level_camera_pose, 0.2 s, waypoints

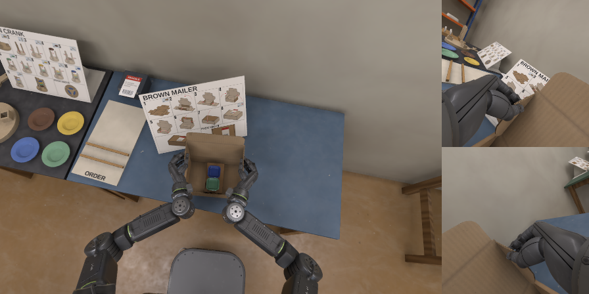R 95 905 295, -26 21 94, 96 -8 28, 0, tips 14 33 104, 19 45 106, 3 43 105, -11 39 102, -22 39 92. L -127 908 317, 44 21 87, 88 8 -46, 0, tips 14 -33 104, 18 -45 106, 4 -44 105, -10 -40 103, -22 -39 91. Base. Camera 1098, 1 93 36, 100 -1 0
R524726324474521594596492528000t500500500i500500500m500500500r500500500l500500500 L468727329544521587588508454000t500500500i500500500m500500500r500500500l500500500 B500500500

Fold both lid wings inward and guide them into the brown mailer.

R520728322477521595597493525000t503527486i496479489m501494497r501496498l500501500 L472728327542521588590507456000t501474487i498520491m500508496r501505497l500500499
